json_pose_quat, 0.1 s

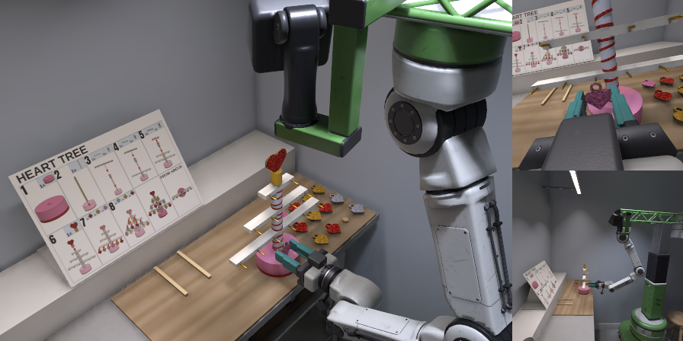R 634 -65 108, 99 -14 0, -14 -99 0, 43. Base. Camera 169 640 962, 50 -64 -58, -81 -59 -4
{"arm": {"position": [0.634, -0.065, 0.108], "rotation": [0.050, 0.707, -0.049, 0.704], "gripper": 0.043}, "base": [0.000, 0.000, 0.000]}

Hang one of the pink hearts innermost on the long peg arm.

{"arm": {"position": [0.637, -0.065, 0.107], "rotation": [0.046, 0.706, -0.047, 0.705], "gripper": 0.037}}
